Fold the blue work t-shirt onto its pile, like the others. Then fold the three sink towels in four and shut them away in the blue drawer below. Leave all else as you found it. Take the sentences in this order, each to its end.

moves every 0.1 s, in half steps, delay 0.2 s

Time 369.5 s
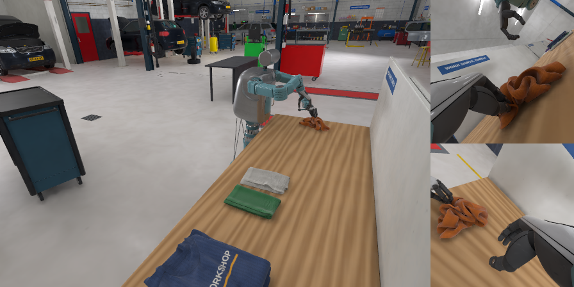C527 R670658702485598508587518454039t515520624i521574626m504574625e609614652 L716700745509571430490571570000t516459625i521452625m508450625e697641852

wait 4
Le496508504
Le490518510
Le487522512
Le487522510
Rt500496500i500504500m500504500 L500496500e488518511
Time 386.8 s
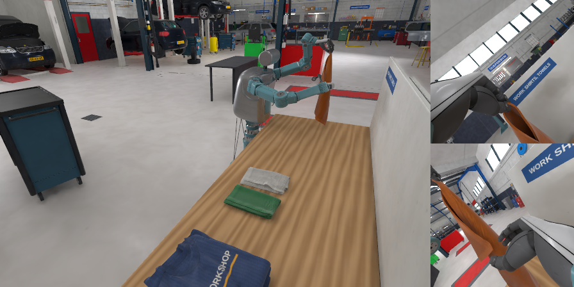C527 R704617704495525597600499505036t515522624i521572625m504572625e613626654 L717559732548577457444564552000t516459625i521451625m508450625e699593810

hold
hold
hold
hold
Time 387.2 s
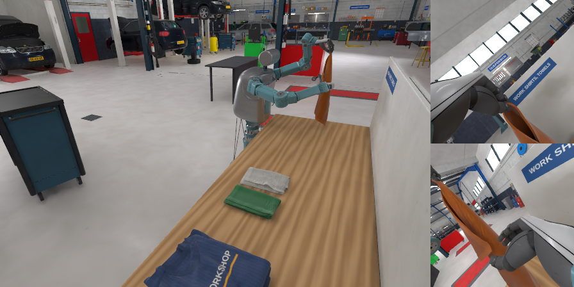C527 R704617704495525597600499505036t515522624i521572625m504572625e613626654 L717559732548577457444564552000t516459625i521451625m508450625e699593810

hold
hold
hold
hold
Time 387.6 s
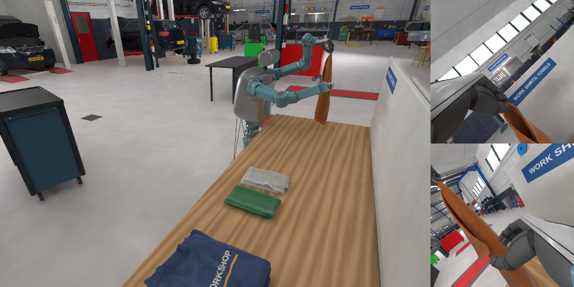C527 R704617704495525597600499505036t515522624i521572625m504572625e613626654 L717559732548577457444564552000t516459625i521451625m508450625e699593810

hold
hold
hold
hold
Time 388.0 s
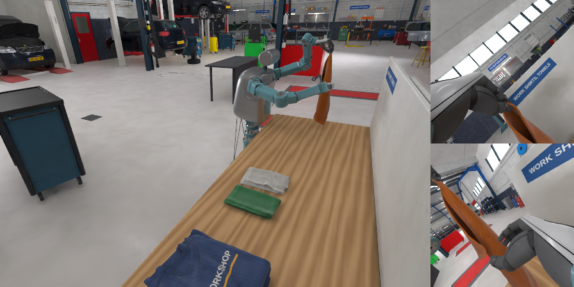C527 R704617704495525597600499505036t515522624i521572625m504572625e613626654 L717559732548577457444564552000t516459625i521451625m508450625e699593810

hold
hold
R503500511t500497500i500503500m500503500
R504500524
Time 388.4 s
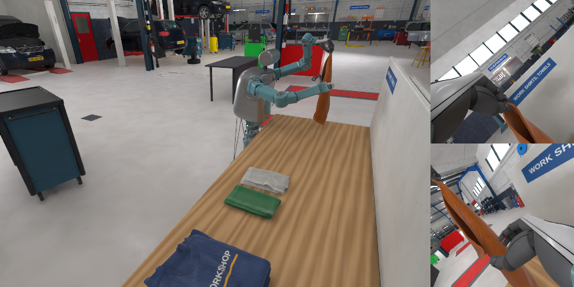C527 R704617704495525597600499505036t515522624i521572625m504572625e613626654 L717559732548577457444564552000t516459625i521451625m508450625e699593810

R506500538499500501500e506492503
R509500547e510488504
R506502550
R503504550500502500500
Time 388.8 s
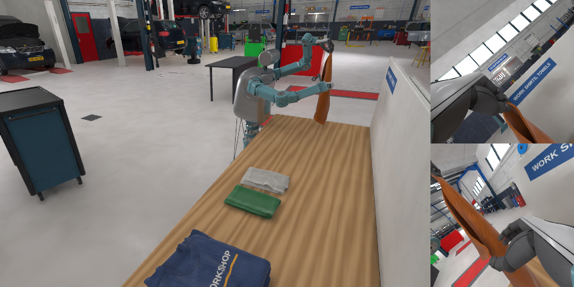C527 R706617711495526596600500505041t515519624i521575625m504575625e614625655 L717559732548577457444564552000t516459625i521451625m508450625e699593810

R499510548
R496512542
R497512531
R497508523
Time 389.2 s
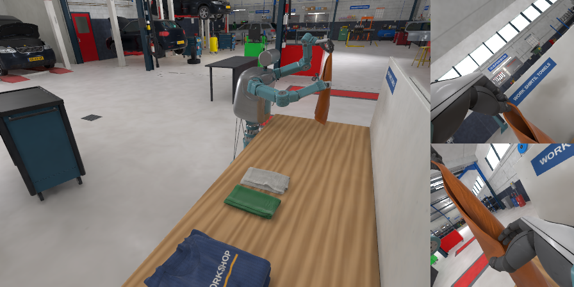C527 R706619721496526596600500504041t515519624i521575625m504575625e615626656 L717559732548577457444564552000t516459625i521451625m508450625e699593810

R498504513
hold
hold
hold
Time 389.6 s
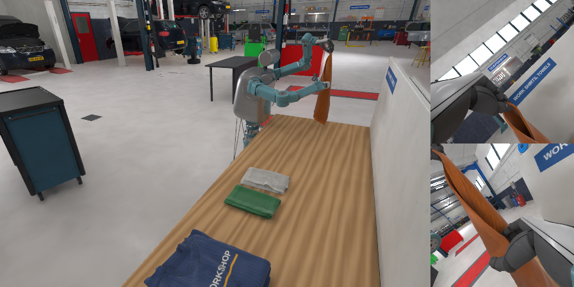C527 R705620724496526597600500504041t515519624i521575625m504575625e616626656 L717559732548577457444564552000t516459625i521451625m508450625e699593810

hold
hold
hold
hold
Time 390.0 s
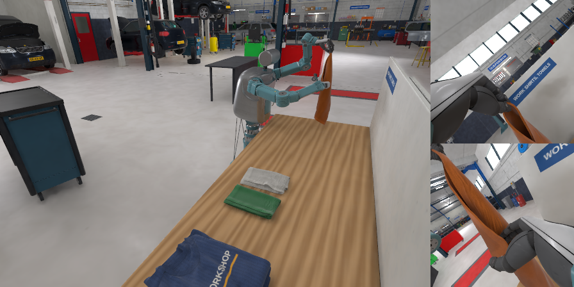C527 R705620724496526597600500504041t515519624i521575625m504575625e616626656 L717559732548577457444564552000t516459625i521451625m508450625e699593810

hold
hold
hold
hold
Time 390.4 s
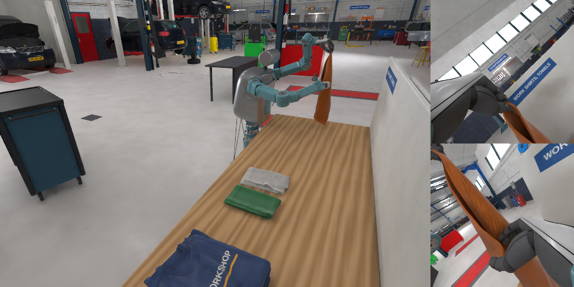C527 R705620724496526597600500504041t515519624i521575625m504575625e616626656 L717559732548577457444564552000t516459625i522451625m508450625e699593810

hold
hold
hold
hold
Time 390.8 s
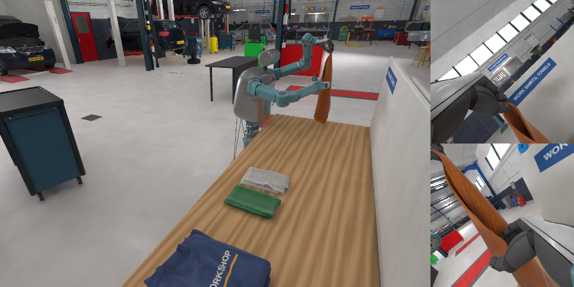C527 R705620724496526597600500504041t515519624i521575625m504575625e616626656 L717559732548577457444564552000t516459625i522451625m508450625e699593810

hold
hold
hold
hold
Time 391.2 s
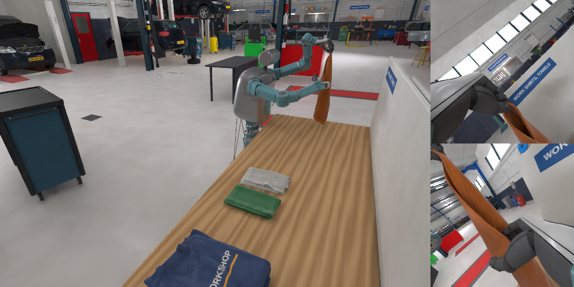C527 R705620724496526597600500504041t515519624i521575625m504575625e616626656 L717559732548577457444564552000t516459625i522451625m508450625e699593810

hold
hold
hold
hold
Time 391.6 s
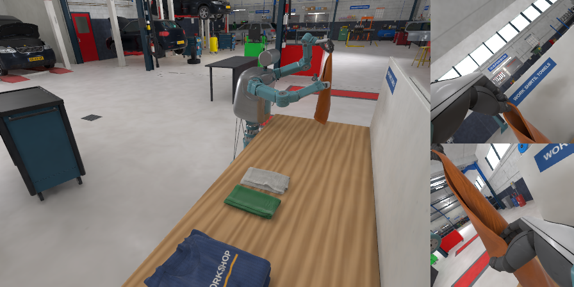C527 R705620724496526597600500504041t515519624i521575625m504575625e616626656 L717559732548577457444564552000t516459625i522451625m508450625e699593810

hold
hold
hold
hold
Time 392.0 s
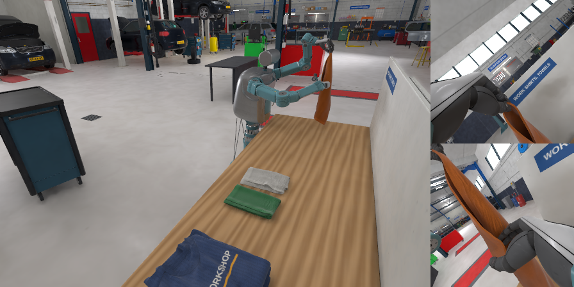C527 R705620724496526597600500504041t515519624i521575625m504575625e616626656 L717559732548577457444564552000t516459625i522451625m508450625e699593810

hold
hold
hold
hold
